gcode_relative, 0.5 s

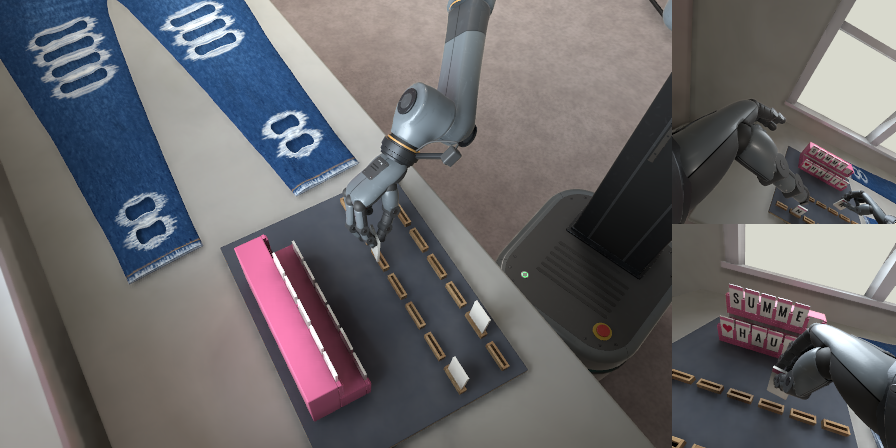R 590 -286 107, 29 35 -89, 91 -39 14, 0, tips 17 37 123, 24 54 124, 6 52 124, -13 40 65. L 527 152 398, 23 -85 -47, -96 -26 0, 96, tips 17 13 122, 29 -106 124, 6 -107 125, -18 -107 121. Camera 950 14 946, -34 -37 -86, -69 72 -4

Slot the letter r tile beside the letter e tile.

T1 G91 G1 X63.7 Y-48.5 Z67.7 A4.6 B-2.0 C1.4 S0.0
T1 M100 (thumb) 0.0 1.0 -0.2
T1 M100 (index) -0.9 -2.4 -1.2
T1 M100 (ring) -0.1 0.1 -4.4
